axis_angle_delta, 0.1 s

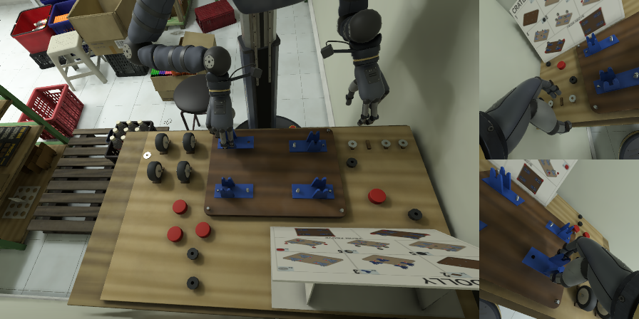R 353 -234 940, 0 0 -100, 95 -31 0, 34, tips 14 24 126, 21 73 128, 4 73 129, -9 33 67, -19 34 61. L 408 139 973, -2 1 -100, -100 -2 2, 63, tips 15 -8 124, 21 -85 125, 4 -86 125, -9 -33 67, -20 -34 61. Camera 801 -253 1548, -51 4 -86, 25 96 -11

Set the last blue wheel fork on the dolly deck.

right position: -0.1 0.1 -0.1; rotation: -0.88 -0.47 0.00 0.7; gripper: 1.9; thumb: 0.3 4.0 -1.4; index: -0.1 -1.9 -0.4; middle: 0.0 -1.9 -0.6; ring: 0.0 0.0 0.0; little: 0.1 0.0 0.0
left position: 0.0 0.0 0.0; rotation: -0.18 -0.16 0.97 0.1; gripper: 6.3; thumb: 0.0 0.1 0.0; index: 0.0 0.0 0.0; middle: 0.0 0.0 0.0; ring: 0.0 0.0 0.0; little: 0.1 0.0 0.0
